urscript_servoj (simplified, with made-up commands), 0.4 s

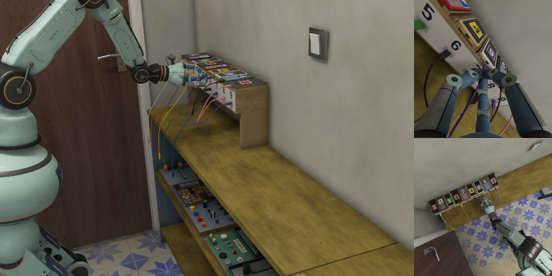R joints -22 38 109 30 -54 50, 660 166 1005, 97 -4 -25, 6 -91 40, 0, tips 0 -8 147, 6 2 147, -8 5 148. Torso joints 277. Base. Camera -29 -1444 1460, 37 85 -37, 91 -41 -5
servoj([-0.3774, 0.6547, 1.9066, 0.5281, -0.9380, 0.8687])
rq_move(255)
set_thumb([0.000, -0.008, 0.147])
set_index([0.006, 0.002, 0.147])
set_middle([-0.008, 0.005, 0.148])
set_torso([0.277])
set_base([0.000, 0.000, 0.0000])

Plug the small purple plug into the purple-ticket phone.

servoj([-0.3713, 0.6679, 1.8827, 0.5220, -0.9355, 0.8662])
set_thumb([0.000, 0.003, 0.142])
set_index([-0.006, -0.004, 0.139])
set_middle([0.007, -0.004, 0.139])
